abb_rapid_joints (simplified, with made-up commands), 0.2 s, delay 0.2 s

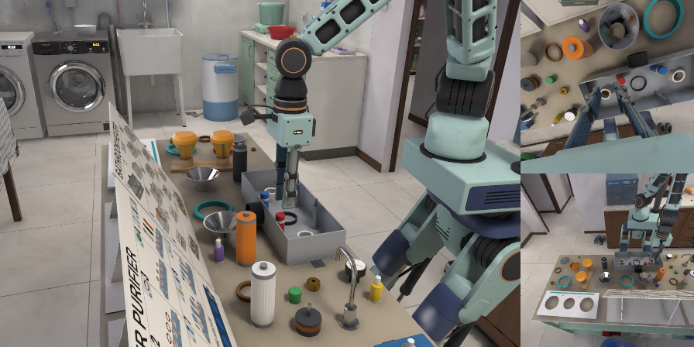R joints -49 29 -45 113 28 49 -19, 463 95 944, 1 0 -100, 14 -99 0, 31. Torso joints 352. Base. Camera 663 894 1361, -17 -90 -41, -98 17 2
MoveAbsJ [-49.3,29.2,-45.5,112.7,27.7,48.6,-19.1], v10, fine, tool0;
g_MoveTo 30.6;
Set_torso [352.3];
Set_base [0.0,0.0,0.0];

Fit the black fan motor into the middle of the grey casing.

MoveAbsJ [-58.8,34.8,-43.3,102.8,28.9,53.5,-5.3], v400, fine, tool0;
g_MoveTo 55.6;
